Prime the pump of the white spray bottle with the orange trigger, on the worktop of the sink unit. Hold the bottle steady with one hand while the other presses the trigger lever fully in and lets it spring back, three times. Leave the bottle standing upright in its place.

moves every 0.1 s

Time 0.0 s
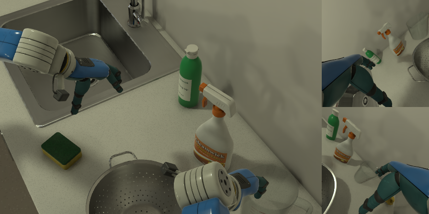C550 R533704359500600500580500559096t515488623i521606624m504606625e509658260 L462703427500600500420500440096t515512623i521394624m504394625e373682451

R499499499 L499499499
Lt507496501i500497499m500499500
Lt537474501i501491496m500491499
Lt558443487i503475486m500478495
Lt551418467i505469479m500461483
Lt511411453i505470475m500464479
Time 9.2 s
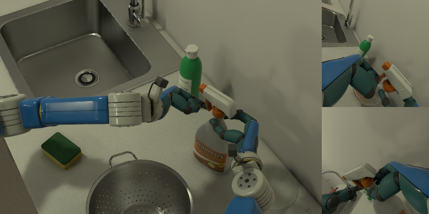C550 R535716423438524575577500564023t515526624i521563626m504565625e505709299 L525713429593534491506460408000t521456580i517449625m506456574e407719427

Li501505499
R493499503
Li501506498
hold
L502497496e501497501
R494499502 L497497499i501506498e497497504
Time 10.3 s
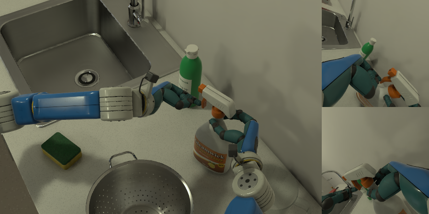C550 R534716423437524574576500564023t515526624i521563626m504565625e505709299 L520713432594534490504460408000t521456580i518456623m506456574e402719430

Li500499500
Li500497501
L503499496
R497499500 L508499492
R497499500 L511498490i499498501
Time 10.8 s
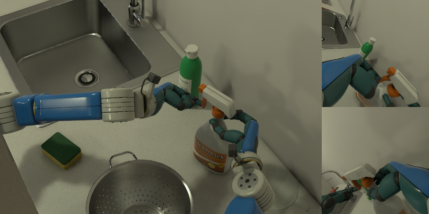C550 R534716423438524574577500564023t515526624i521563626m504565625e505709299 L522713431594534490505460408000t521456580i518453624m506456574e403719429

R496499501 L510498490
R495499502 L509498491e510496496
R494499502 L508499492i500501500e509495497
R494499502 L507498493i500502499
L506498494i500503499
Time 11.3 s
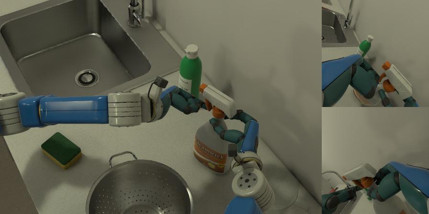C550 R535716423438524575577500564023t515526624i521563626m504565625e505709299 L525713429594534491505460408000t521456580i517450625m506456574e406718428

R493499502
hold
L503498495i500503499
Li501504499
R493499503 L503498496
R494499502 L498498499i501505498
L493498504
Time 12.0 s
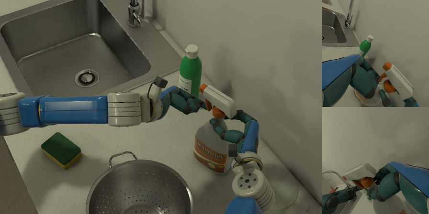C550 R535716423438524575577500564023t515526624i521563626m504565625e505709299 L524713429594534491505460408000t521456580i517450625m506456574e406718428

R496499500 L489497507
R497499499 L488497508i501505498
L491498506i501507498
L493499504i500504499
R499499500 Li500500501
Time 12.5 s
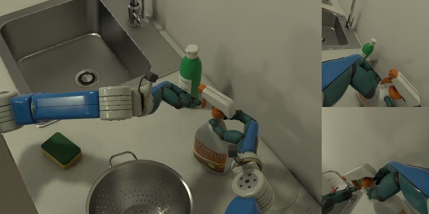C550 R534716423438524574577500564023t515526624i521563626m504565625e505709299 L520713433594534490504460408000t521456580i518456623m506456574e401719430

Re501497502 Li499497501
R498499500 L504498496i499496501
L508498492
R497499501 L510498490e511496496
R496499501 L510499490i500501500
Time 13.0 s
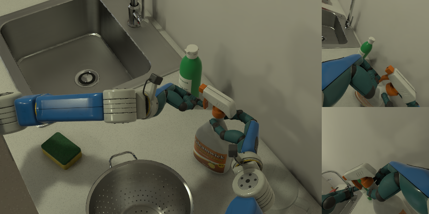C550 R534716423438524574577500564023t515526624i521563626m504565625e505708299 L523713430594534490505460408000t521456580i517451625m506456574e404719429

R495499502 L509499491i500503499
R494499502 L508499492i501505499
L507498493i500502499
R494499503 L506498493i500502499
R493499503 Li500501500
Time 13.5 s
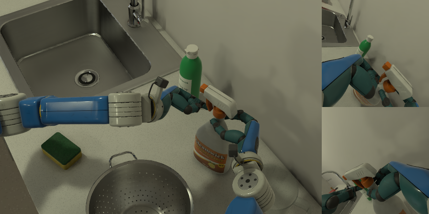C550 R535716423438524575577500564023t515526624i521563626m504565625e505708298 L525713429594534491506460408000t521456580i517452625m506456574e407718427

Li500499500
Li500501500
L504498495
L503498496
R494499502 L498498500i501504499
R495499501 L493498504i501505498
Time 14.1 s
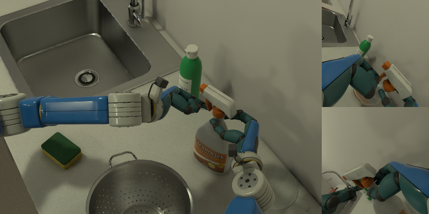C550 R535716423438524575577500564023t515526624i521563626m504565625e505708298 L525713429594534491505460408000t521456580i517449626m506456574e406718427

R496499500 L489498507i501506498
R497499499 L487497507
L483492502e487498509
L479487497
L474480491i500499500
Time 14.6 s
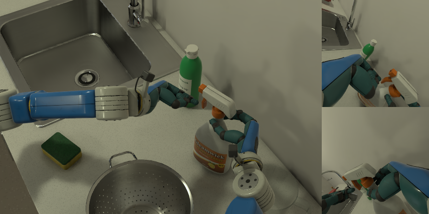C550 R534716423437524574576500564023t515526624i521563626m504565625e505708298 L517711431594534490504460408000t521456580i518455624m506456574e400719431

L471475486
L473472484
L476472485i499496501e498492506
L482476489e499491506
L486481492
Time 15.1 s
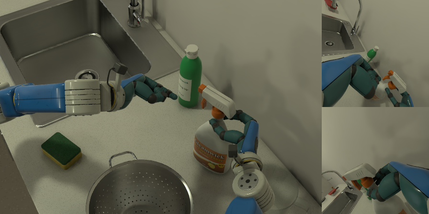C550 R534716423437524574576500564023t515526624i521563626m504565625e505708298 L504698424594534490504460408000t521456580i518455624m506456574e397716434

L492489496i500498501
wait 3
L499499499
L499499499
L499499499
L499499499
hold
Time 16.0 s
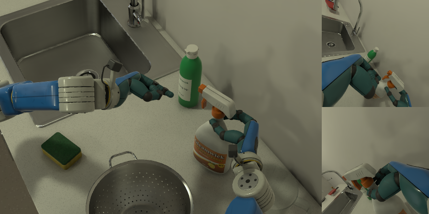C550 R534716423437524574576500564023t515526624i521563626m504565625e505708299 L503696423594534490504460408000t521456580i518453624m506456574e397715435

L499499499
hold
Rt501519495i500485495m501493498
Rt500507499i500495499m500498500
Rt500499500i500501500m500501500
Rt500497500i499503500m499503500
Rt500495500i499505500m500505500
Rt500485499i500517499m500515499
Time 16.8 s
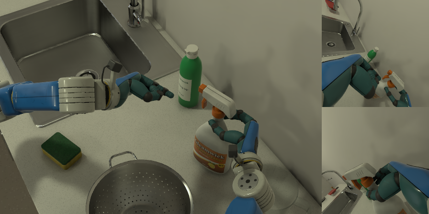C550 R534716423437524574576500564030t515523624i521567626m504568626e505708298 L503696423594534490504460408000t521456580i518453624m506456574e397715435

Rt500489500i500517499m500515499
Rt500493500i500511499m500509500
Rt500499500i500502500
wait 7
R499498499
R502497496
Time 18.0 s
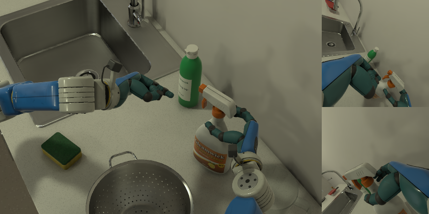C550 R534716423437524574576500564053t515513624i521581625m504581625e505708298 L503696423594534490504460408000t521456580i518453624m506456574e397715435

R505496492
R511493484
R515490478
R517486471
R517483468500500500500
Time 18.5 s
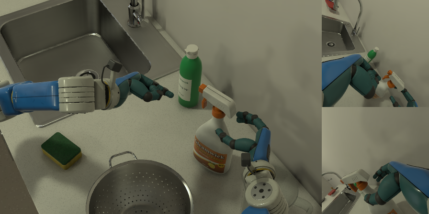C550 R541713414438524574577500564053t515513624i521581625m504581625e507707293 L503696423594534490504460408000t521456580i518453624m506456574e397715435

R515480467
R510479468
R505482475e505490480
R501486483
R499491491
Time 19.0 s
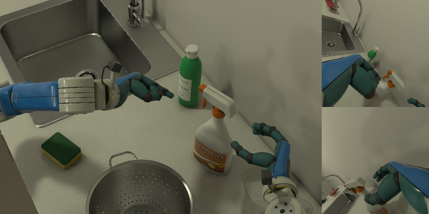C550 R546704400438524574577500564053t515513624i521581625m504581625e509703281 L503696423594534490504460408000t521456580i518453624m506456574e397716435

R499496497
hold
hold
hold
hold
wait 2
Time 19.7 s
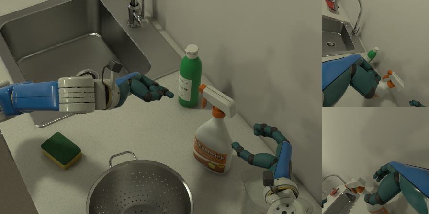C550 R546704399438524574577500564053t515513624i521581625m504581625e509702280 L503696423594534490504460408000t521456580i518453624m506456574e397715435

hold
hold
hold
hold
hold
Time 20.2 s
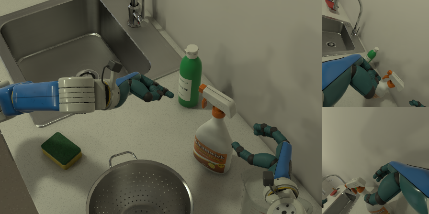C550 R546704399438524574577500564053t515513624i521581625m504581625e509702280 L503696423594534490504460408000t521456580i518453624m506456574e397716435

hold
hold
hold
hold
hold
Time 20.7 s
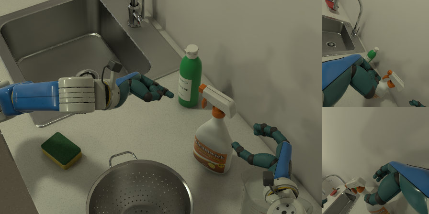C550 R546704399438524574577500564053t515513624i521581625m504581625e509702280 L503696423594534490504460408000t521456580i518453624m506456574e397716435

done
